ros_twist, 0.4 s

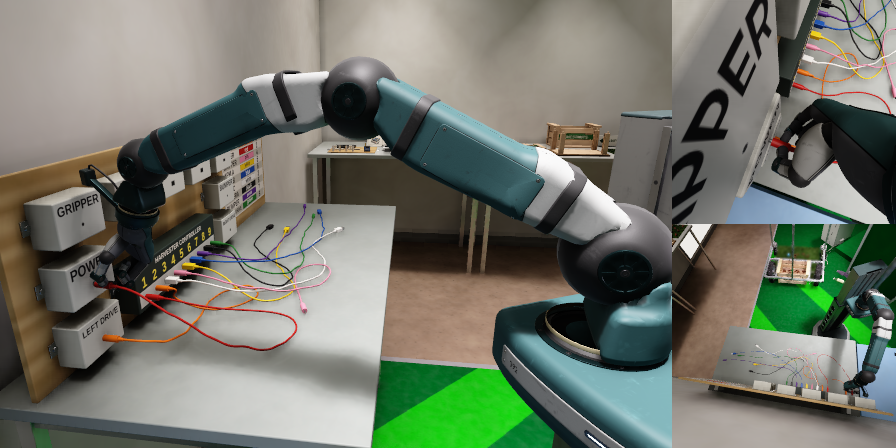R 662 -423 153, 64 25 -72, -43 -66 -61, 0, tips 16 35 106, 19 56 108, 7 45 63. Base. Camera 502 361 491, -29 -91 -31, -95 31 -1

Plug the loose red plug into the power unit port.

twist: {linear: {x: 0.012, y: -0.003, z: 0.005}, angular: {x: 0.05, y: -0.02, z: -0.13}}
gripper: {position: 0.000}
thumb: {thumb_x: 0.000, thumb_y: 0.000, thumb_z: 0.000}
index: {index_x: 0.000, index_y: 0.000, index_z: 0.000}
middle: {middle_x: 0.000, middle_y: 0.000, middle_z: 0.000}
cmd_vel: {linear: {x: 0.000, y: 0.000}, angular: {z: 0.000}}
